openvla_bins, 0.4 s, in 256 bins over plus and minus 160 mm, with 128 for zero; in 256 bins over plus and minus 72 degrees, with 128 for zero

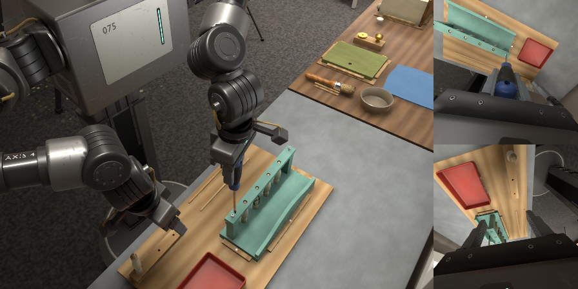R -112 161 831, 21 46 86, -79 -44 42, 84. L 35 58 799, 1 67 74, -47 66 -59, 32. Base. Camera 925, -2 -67 -74

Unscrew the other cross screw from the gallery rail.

128 128 128 128 128 128 196 129 127 128 129 173 179 0 128 128 128
